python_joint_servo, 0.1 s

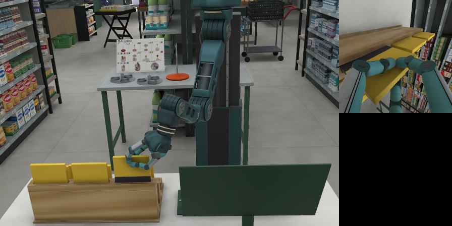R joints 16 32 89 -8 -97 86, 568 -266 1092, 9 -79 -60, -44 -57 69, 8, tips 0 -9 149, 8 5 150, -16 9 153. Torso joints 811. Base. Camera 1604 69 1696, -91 -17 -37, -16 99 -5
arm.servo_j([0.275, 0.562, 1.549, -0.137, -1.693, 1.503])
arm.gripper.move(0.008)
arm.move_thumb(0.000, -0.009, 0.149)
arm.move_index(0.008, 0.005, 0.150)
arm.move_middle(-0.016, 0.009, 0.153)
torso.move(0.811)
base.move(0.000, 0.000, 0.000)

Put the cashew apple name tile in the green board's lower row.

arm.servo_j([0.244, 0.542, 1.658, -0.152, -1.784, 1.515])
arm.gripper.move(0.000)
arm.move_thumb(0.000, -0.006, 0.148)
arm.move_index(0.001, 0.001, 0.146)
arm.move_middle(0.001, -0.001, 0.144)
